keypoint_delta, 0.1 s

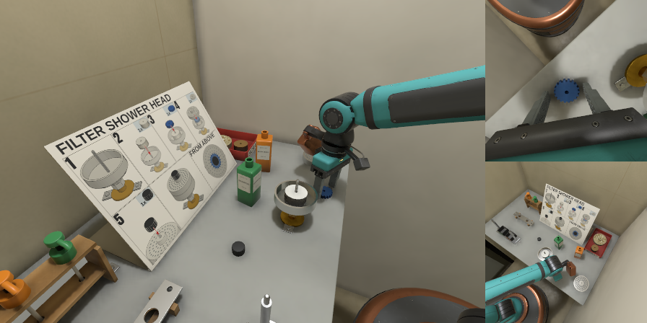R 228 437 516, 0 100 0, -78 0 -63, 63. Camera 458, -1 56 83, 100 1 0

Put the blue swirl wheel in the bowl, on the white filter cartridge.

R499504500500501499500501499
